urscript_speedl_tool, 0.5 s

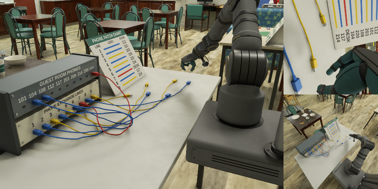R 241 398 1269, 18 84 51, -94 0 34, 13, tips 13 22 104, 13 58 105, 5 36 62. Base. Camera 1312, 0 39 92, 100 0 0

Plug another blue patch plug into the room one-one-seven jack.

speedl(in_tool([0.014, -0.004, 0.042, 0.04, 0.00, 0.08]), a=5)
rq_move(214)
set_thumb([0.000, 0.000, 0.000])
set_index([0.000, 0.000, 0.000])
set_middle([0.000, 0.000, 0.000])
set_base([0.000, 0.000, 0.000])
